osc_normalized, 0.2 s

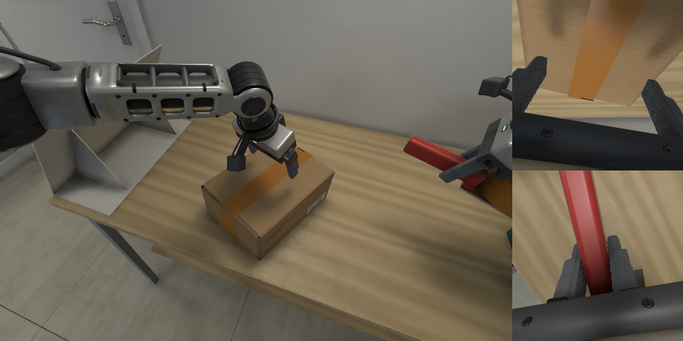R 423 -362 214, 23 27 -93, 76 -65 0, 22. L 492 -36 173, 25 -23 -94, 67 74 0, 100. Base. Head 0 49. Camera 119 -1 562, 66 0 -75, 0 -100 0

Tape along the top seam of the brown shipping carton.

[-0.004, -0.022, -0.002, -0.008, 0.009, -0.020, 1.00, 0.001, -0.010, 0.001, 0.000, 0.000, 0.016, -0.82, 0.000, 0.000, 0.000, 0.000, 0.000]
